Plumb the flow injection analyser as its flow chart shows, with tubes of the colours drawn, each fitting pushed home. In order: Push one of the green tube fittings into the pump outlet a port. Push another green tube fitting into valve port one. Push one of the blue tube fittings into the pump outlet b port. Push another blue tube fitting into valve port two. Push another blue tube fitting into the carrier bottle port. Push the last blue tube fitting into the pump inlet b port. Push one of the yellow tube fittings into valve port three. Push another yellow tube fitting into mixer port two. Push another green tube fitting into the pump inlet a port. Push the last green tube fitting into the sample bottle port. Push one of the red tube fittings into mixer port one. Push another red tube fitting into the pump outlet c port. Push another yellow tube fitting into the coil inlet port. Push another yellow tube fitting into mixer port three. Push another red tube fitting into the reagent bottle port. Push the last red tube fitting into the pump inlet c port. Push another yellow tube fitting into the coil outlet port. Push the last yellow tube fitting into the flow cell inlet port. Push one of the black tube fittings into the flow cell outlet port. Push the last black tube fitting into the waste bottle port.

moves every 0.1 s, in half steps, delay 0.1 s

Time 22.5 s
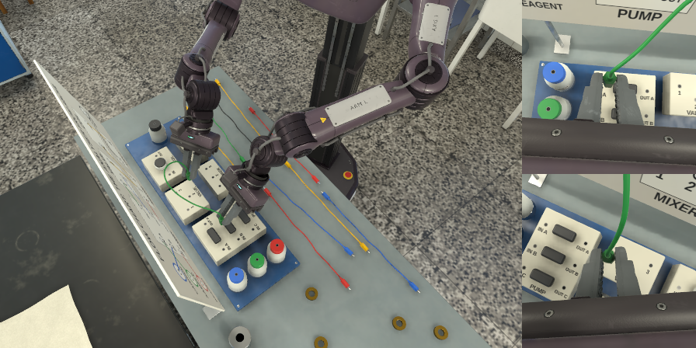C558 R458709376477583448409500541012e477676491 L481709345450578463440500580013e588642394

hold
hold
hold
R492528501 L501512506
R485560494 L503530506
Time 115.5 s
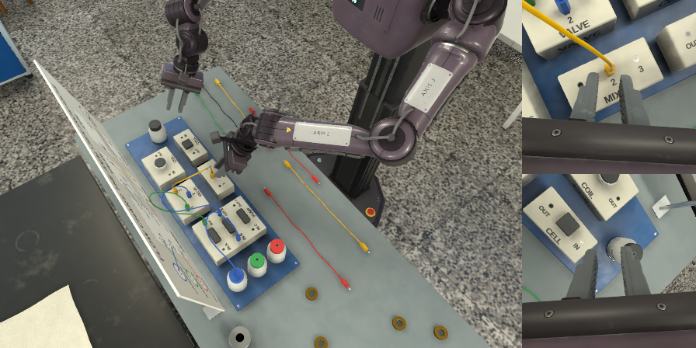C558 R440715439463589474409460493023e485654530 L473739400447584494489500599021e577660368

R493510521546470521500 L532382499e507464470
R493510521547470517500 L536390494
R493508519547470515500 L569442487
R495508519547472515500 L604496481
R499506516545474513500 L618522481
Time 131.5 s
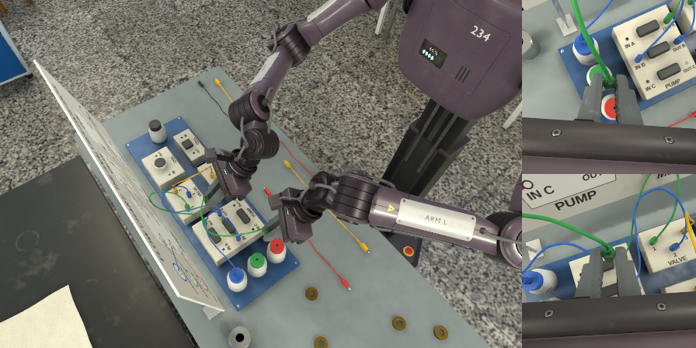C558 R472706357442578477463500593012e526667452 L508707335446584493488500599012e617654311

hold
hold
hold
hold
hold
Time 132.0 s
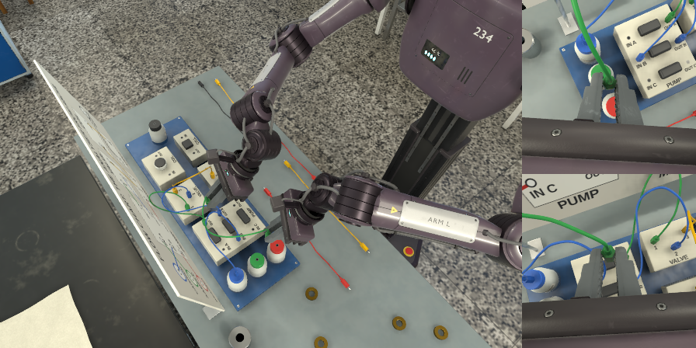C558 R473706356442578477463500593012e526667452 L508707335446584494488500599012e617654311

R501490506 L495522497
R500486512500502502500 L484546490
R500490510 L478564489500502500500
L476568490
L483564493
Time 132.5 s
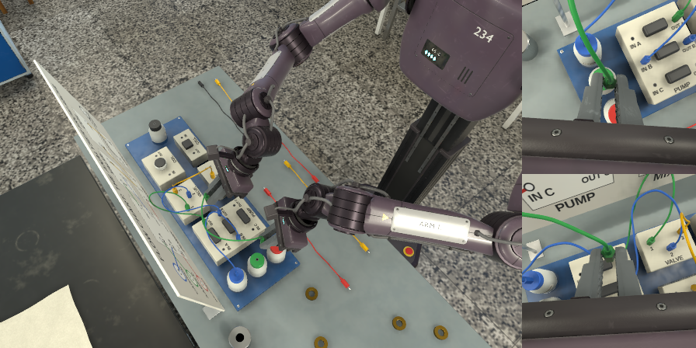C558 R472705358441578478464500593012e526667453 L505714333446584494489500599012e615656313

L491554495
L500542498
L502530500
L502516500
hold
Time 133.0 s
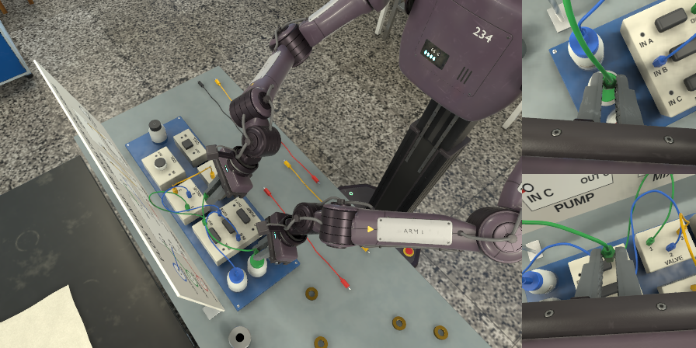C558 R472705358441578478464500593012e526667453 L501730331446584494489500599012e614660317

L502498502
hold
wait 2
L504496501
hold
hold
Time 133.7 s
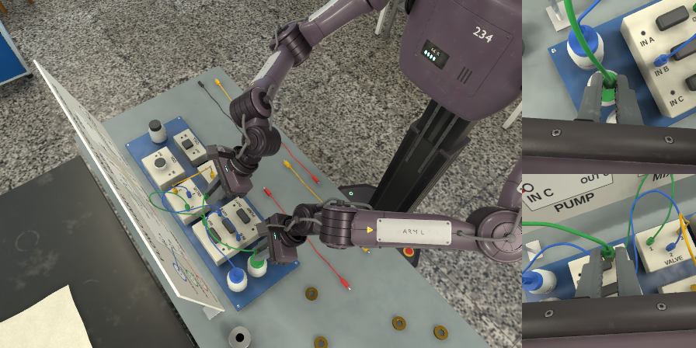C558 R472705358441578478464500593012e526667453 L502731331446584494489500599012e614660318

hold
L504506499
L506514497
L506522499
L506526501e493502507
L506526501
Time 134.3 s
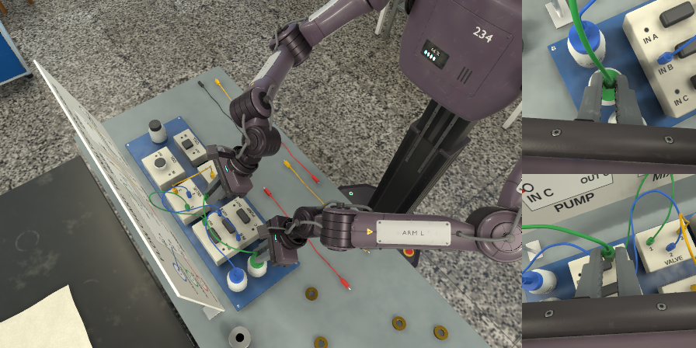C558 R472705358441578478464500593012e526667453 L502734331446584494489500599012e614661318

L508530501
L508528501
hold
L506510501
L504502501
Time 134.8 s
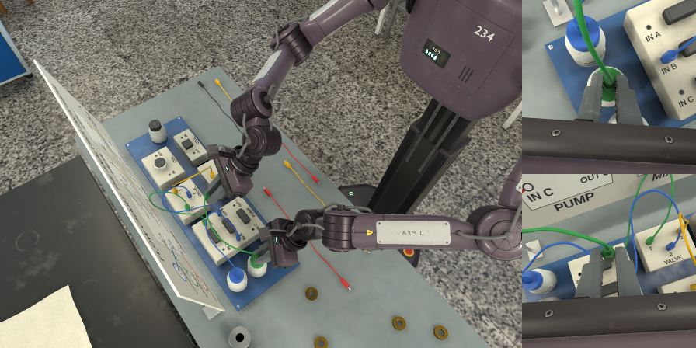C558 R472705358441578478464500593012e526667452 L502736331444583494489500599012e614661318

L504500501
hold
hold
R506500499 L504500501500500500510
R505502495 L504500501500500500508
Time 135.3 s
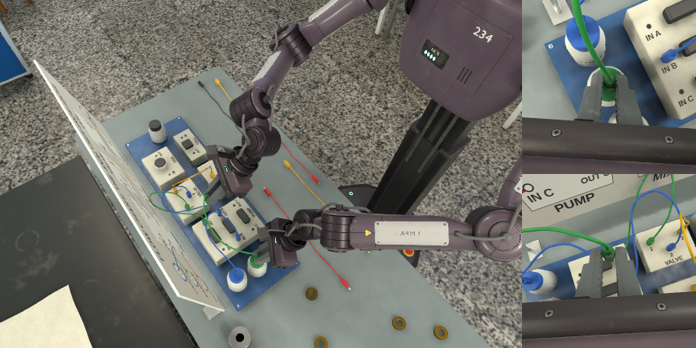C558 R472705358441578478464500593012e526667453 L502736331445583494489500599012e614661318

R505502493
R505500495
R505500495 L502496500
R505502495 L504490499
R507502495 L514472502
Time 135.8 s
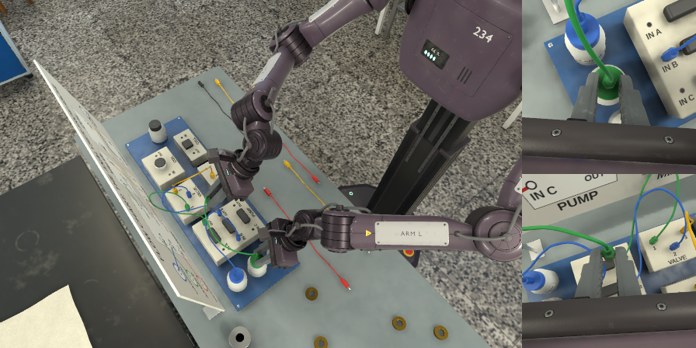C558 R473706356441578478464499593012e526667451 L502737331445584494489500599020e614661318

R507502493 L525448504
R510508484 L533424503
R516518471 L537406502500500500503e518474471
R526542449498498500500 L541402504e518470471
R532568436 L547414503e520476474
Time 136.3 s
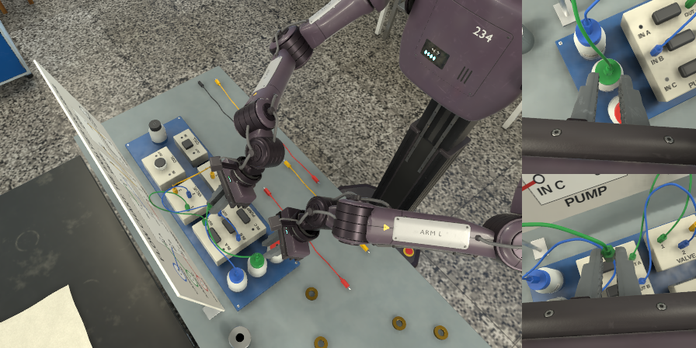C558 R475709352441578478464499593012e526666448 L509721332445583494489500599020e620658312

R525586453 L565446500
R515592477 L581478501
R507584495 L578494504
R504570501 L565498504
R501554506 L551500504
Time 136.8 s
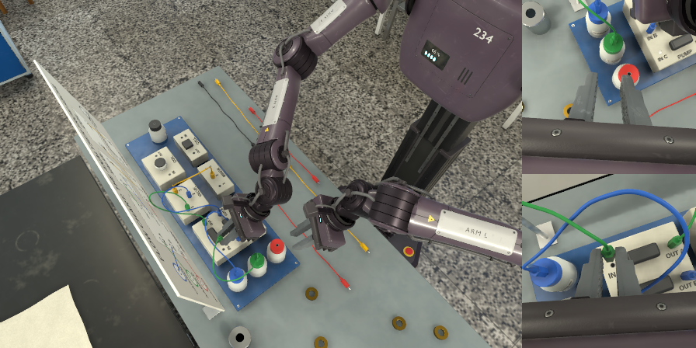C558 R479731341441578477464500593012e528666439 L526708332445583494489500599023e633655305

R503538504 L535500502
R500520502e504496485 L519500503
R501506504e500494488
hold
hold
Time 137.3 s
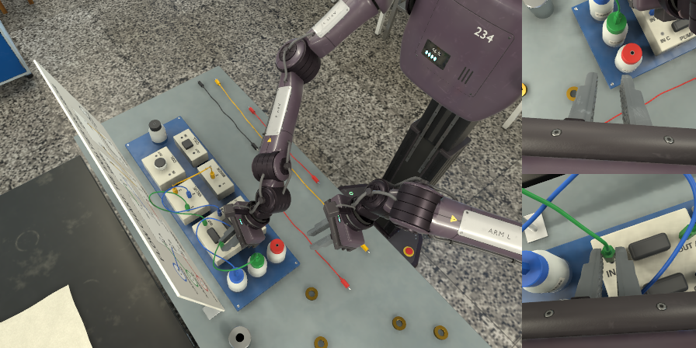C558 R479740341441578477463500593012e529666437 L534708332445583494489500599023e640655303

hold
hold
L500498502
L498500502
R501498504
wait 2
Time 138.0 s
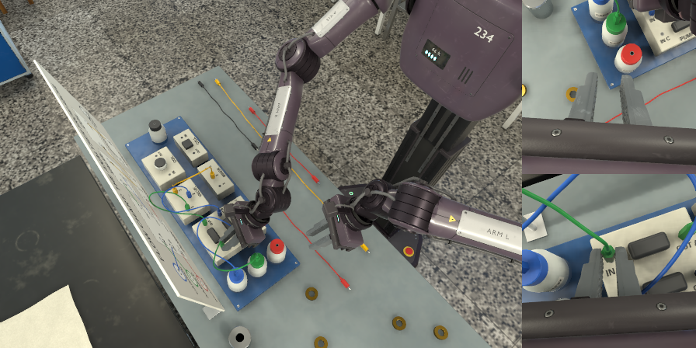C558 R479740341441578477463500593012e529666437 L534709332445584494489500599023e640655303

hold
R502504502
R502510502
R502520502
R505524503
R505526503
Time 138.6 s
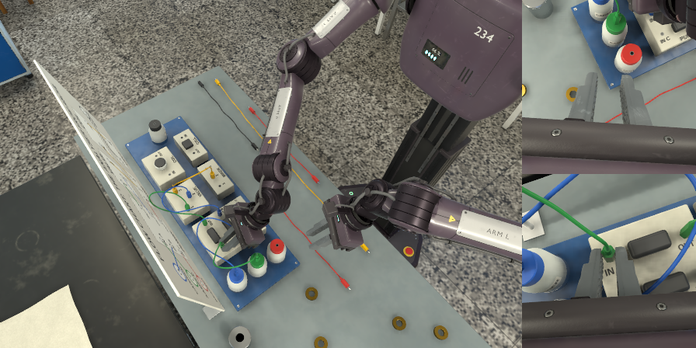C558 R479743341441578477464500593012e530667436 L534709332445584494489500599023e640655303

R507530503
R507528505
hold
R505510503
R502502502
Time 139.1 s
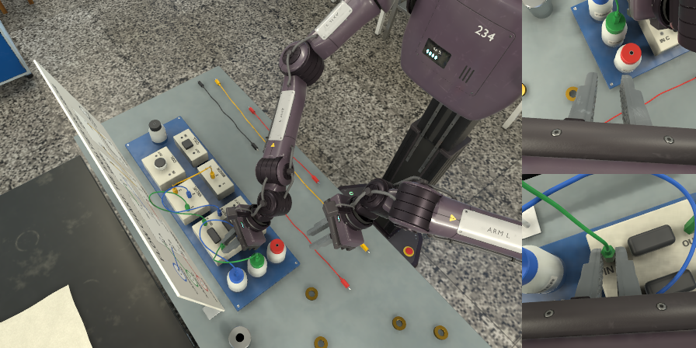C558 R479745342440576476464501593012e531667435 L534708332445583494489500599023e640655303

R502500502
hold
R502500502500500498500
hold
L502498502
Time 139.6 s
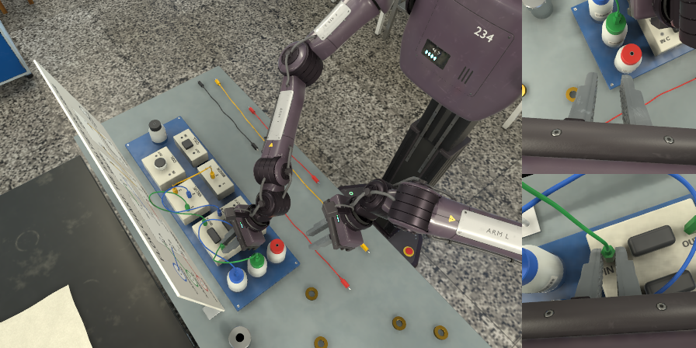C558 R479745342441578477464500593012e531667435 L534709332445583494489500599023e640655303

R502500502500500500510 L505500503500500498523
R502500502500500500508 L521506507
L540514510
L559522513
L571526515
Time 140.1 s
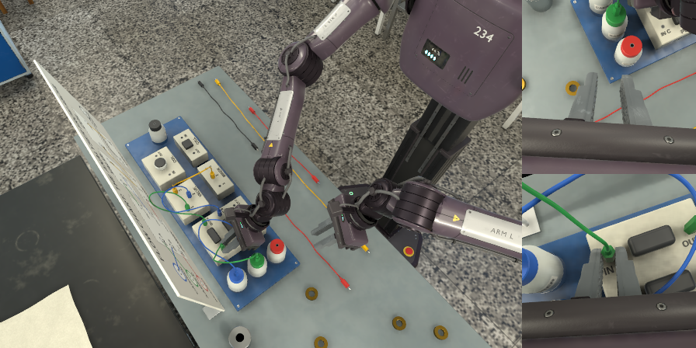C558 R479745342441578477464500593012e531667435 L537710333446584494489500599023e643655303

L582532517500502500500
R505492503 L586534521
R518468509 L582532521e571478499
R531440515 L576530520
R535410517e484498537 L568526517
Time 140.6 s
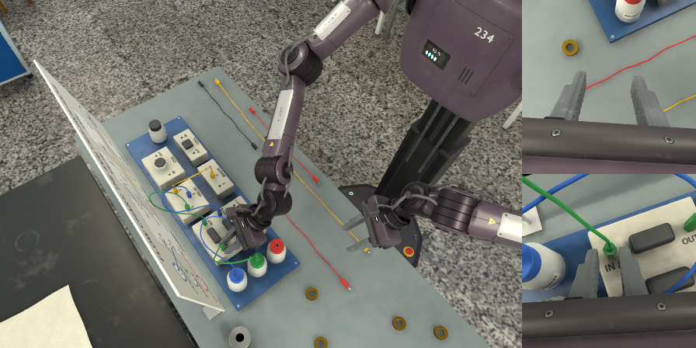C558 R481743342441578477464500593020e530668437 L560719337446584494490500599046e664652302

R533398515e493504530 L557522515
R518432509e511518518 L534512509
R505476505e526530508
Re531532503
R498500502500500500500e533530503 L498500500
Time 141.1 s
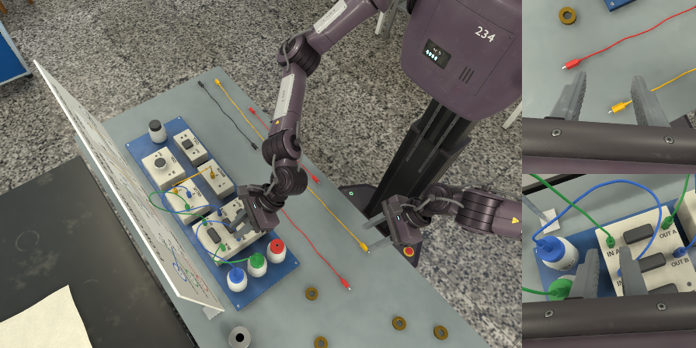C558 R488724345441578477464500593020e531671446 L572723340446584494490500599046e674647303

Re533528501
Re532526497
R503498504e531522493
Re531520489
Re532518485
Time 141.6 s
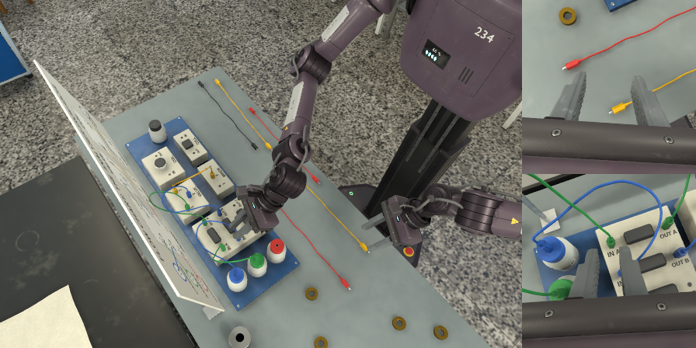C558 R487724345442578477464500593020e540679446 L571724339446584494490500599046e674647303

R500498502500500500503e534518482
R499458504e516506487 L511504506
R499406508e491492495 L530510509
R493402532515486506500e478488512 L536512510
R486438563538466508500 L530510509
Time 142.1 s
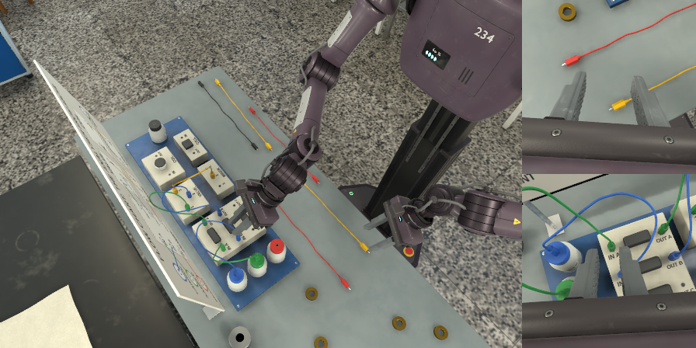C558 R487715345442578477464501593020e545682444 L574725340446584494490500599046e677646303

R478478591556450509500 L515506508
R474508605565442512500
R472524614569440513500 L501500504
R472524616569440513500
R475520609568440509500
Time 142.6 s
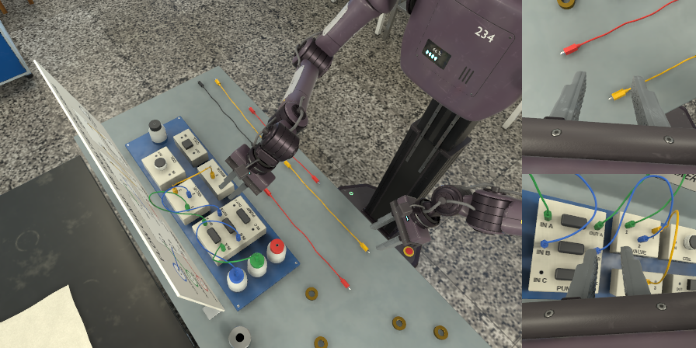C558 R482710368442581491430455556023e541681459 L578726341446584494490500599046e679644304

R480516601570440505500
R480514590571442501500
R481512582571444499500
R482510578573446498500
R482510578573446498500
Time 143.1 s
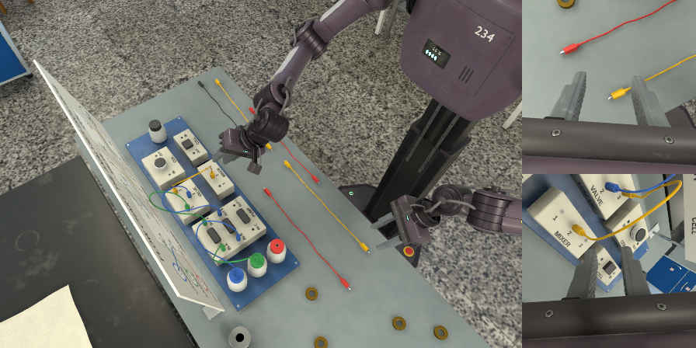C558 R476714395438578510423442474023e540679473 L578726341446584494490500599046e679644304

R482508578568448497500
R485506573564452496500
R488506565556458497500
R488506553546466499500
R490504540534474499500 L502500500
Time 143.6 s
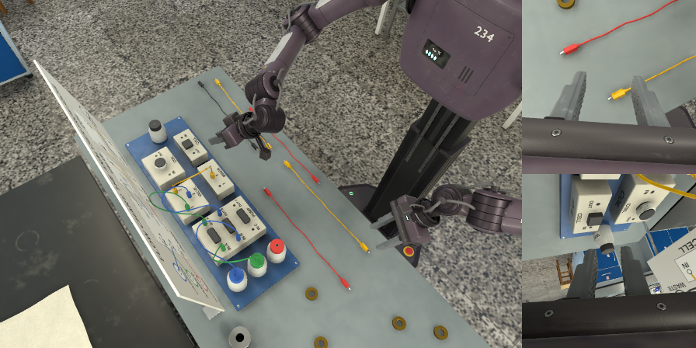C558 R471717413432569525447477419023e535672483 L578726341446584494490500599046e679644304

R495502529526480500500
R499500518516488499500
hold
hold
hold
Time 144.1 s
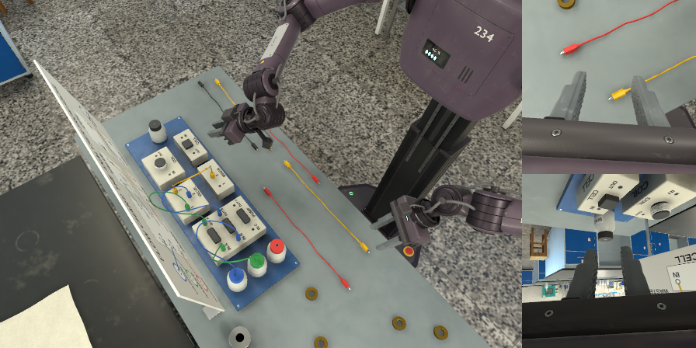C558 R469718421427563528465500407023e532666487 L578726341446584494490500599046e679644304

hold
hold
hold
R502500500 L502500502
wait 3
B498503494
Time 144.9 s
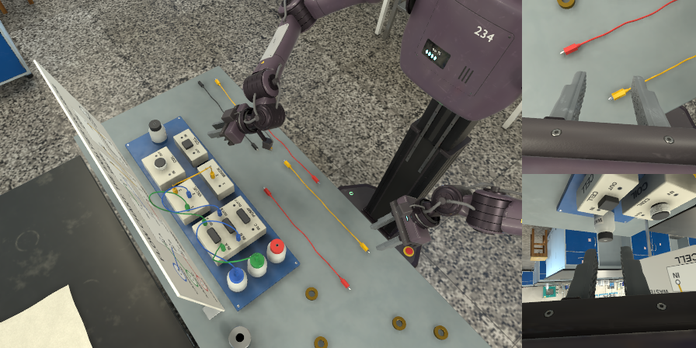C558 R469718421427563528464500407023e532667487 L578727341446584494490500599046e679644304

B493510481
B486518464
B481526449
B478531439
L508500499 B477534435
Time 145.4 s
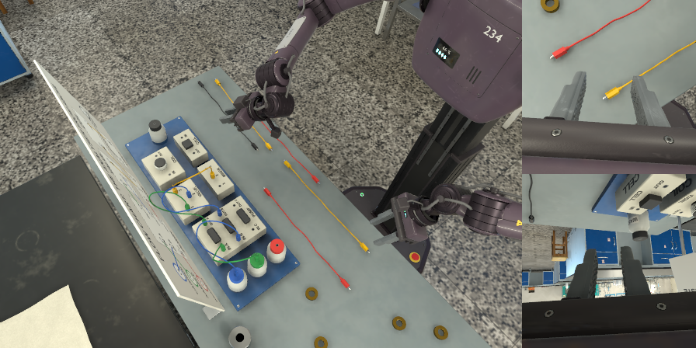C558 R478718435431563535455500411023e548667494 L578727344446584500500500600046e676644297

B477533436
B479530441
B483524451
B489517466
B495508484
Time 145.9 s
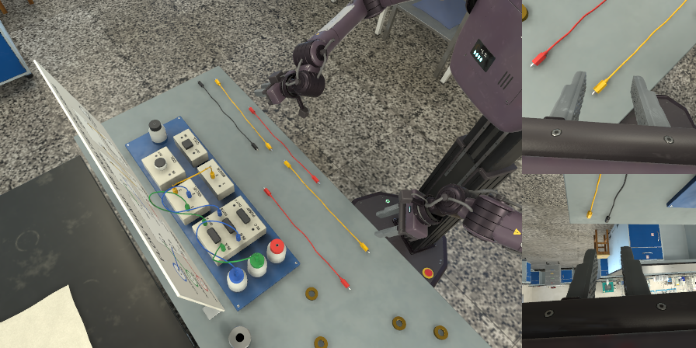C558 R506717462441563551435500424023e584667503 L581727350447584513524500597046e664644283

hold
hold
hold
hold
hold
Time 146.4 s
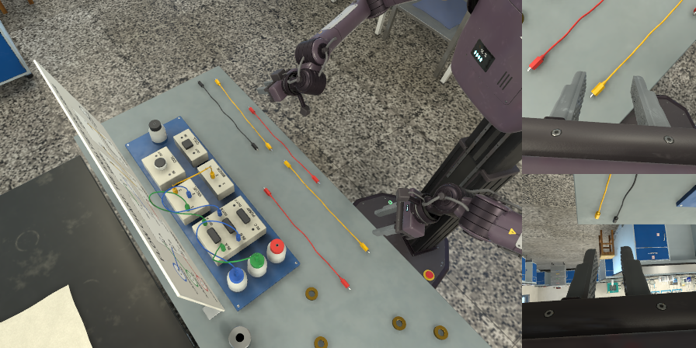C558 R506718464442563551434500425023e589667504 L580727351448584514525500597046e663644281

hold
hold
hold
hold
R495524509500504500500
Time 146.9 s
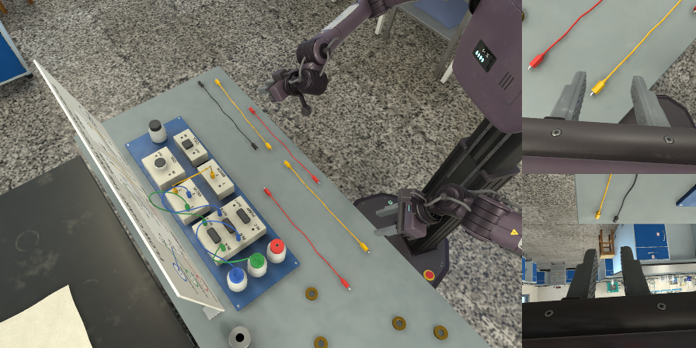C558 R507718464442563552434500425023e589667504 L581727351448584514525500597046e663644281

R491550518500508500500
R484570525500512500500
R480586529500514500500
R479594532498516500500
R479590532498514500500
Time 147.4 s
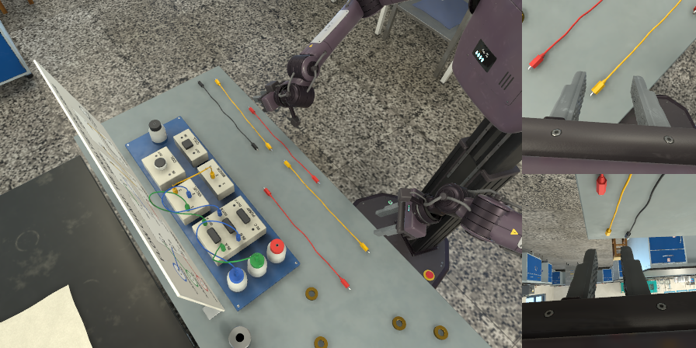C558 R502736470447563558426500432023e582663501 L581727351448584514525500597046e663644281

R482580527500512500500
R487568522500512500500
R492556515498508500500
R494544511
R495532509
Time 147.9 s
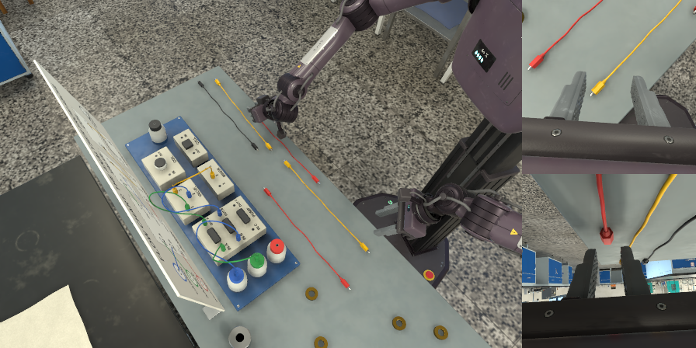C558 R498756477454563563420500441023e576666490 L581727351448584514525500597046e663644281

R499522506
hold
R502500500
R502500500500500500477
hold
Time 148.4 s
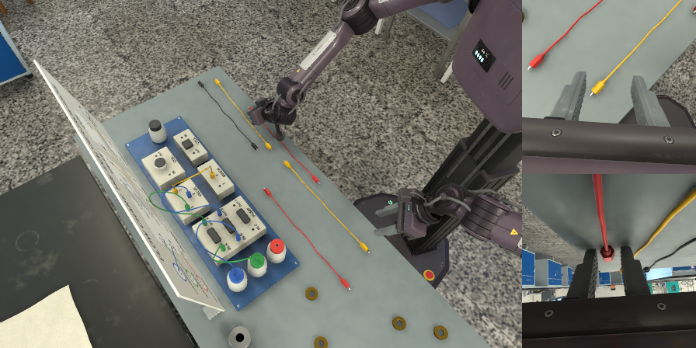C558 R497760478454563562420500440023e576667487 L581727351448584514525500597046e663644281

hold
hold
hold
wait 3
R511476492
R519448481
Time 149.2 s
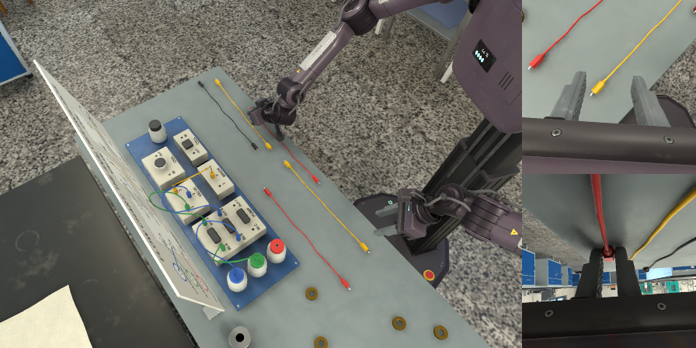C558 R497760477453563562420500440012e576667486 L581727351448584514525500597046e663644281

R524424472496500499500
R527412467488500500500
R523410468470498501500
R519412469452494504500
R514412471442494505500
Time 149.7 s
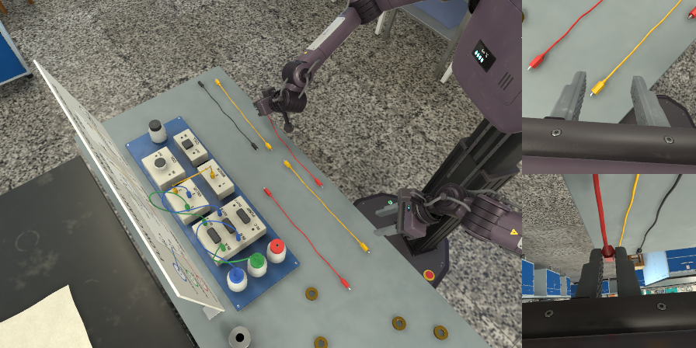C558 R503740469453570554421493440012e583666499 L581727351448584514525500597046e663644281

R514410473440494504500
R516410473440492504500
R517414469440492504500
R520422462440492504500
R527430451440492504500
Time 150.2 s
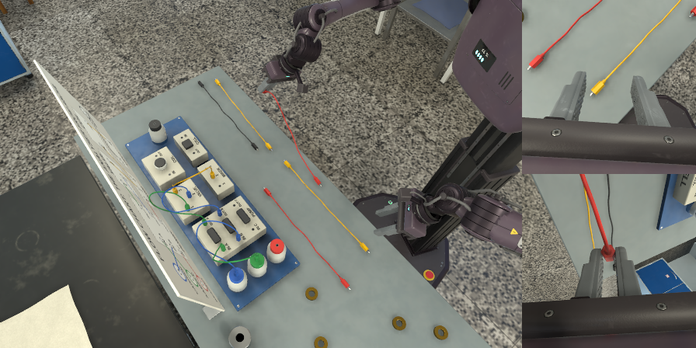C558 R507716461447584506426457448012e599666512 L581727351448584514525500597046e663644281

R540436431448494502500
R552442411454494503500e534520497 L501500504
R558456395458494503500e536534484 L492506524500502500500
R561468391462494502500e537538478 L479512548500504500500
R561472391464494502500e540540473 L465518574500506500500
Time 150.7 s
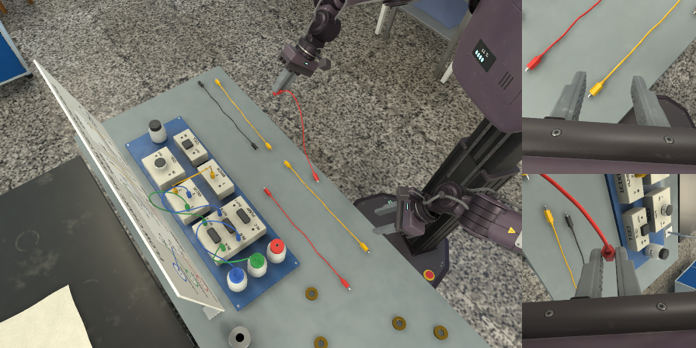C558 R518700441445575464430435470012e610667515 L580727354448584514526500597046e661647282

R562474395462496502500e546542468 L456522592500508500500
R562474395462496504500 L453524601500508500500
R561470399464494504500 L456524602500508500500
R551456417470496503500 L459522596500508502500
R539442439478496502500 L463520585500506502500e441542562
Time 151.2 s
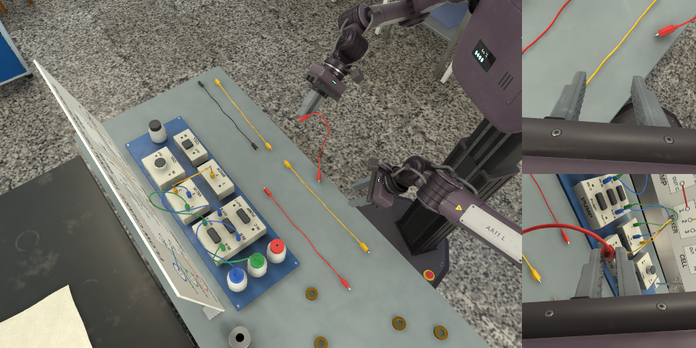C558 R532694414445559441433427489012e622678506 L569733375449584517532500595046e643667295

R523436466 L469516570500506500500e448530555
R509440491 L473512557e459522547
R500450500500500500500 L481510544500504500500
R502462500 L489506532
R504478499 L497502517
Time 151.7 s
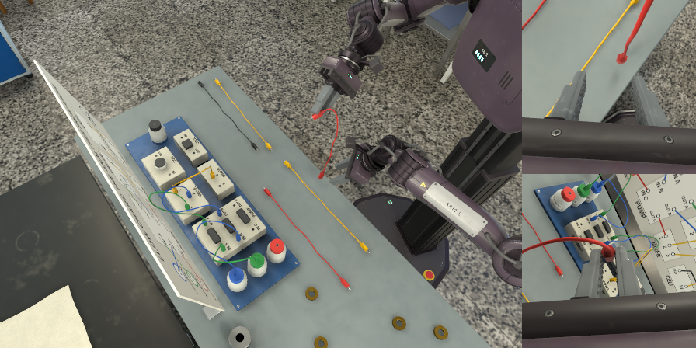C558 R539679403446550432434425497012e616680504 L560738395450584520537500593046e631675310

hold
hold
hold
hold
hold
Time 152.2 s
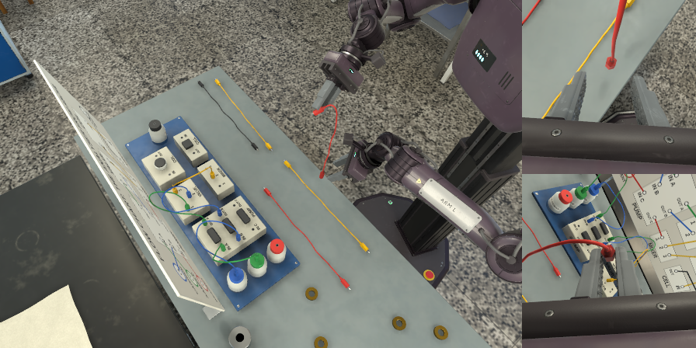C558 R539675403446550432434425497012e614679504 L559739399450584520538500593046e629676311

L502498498
L502498498
L502498498
hold
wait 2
L492518503
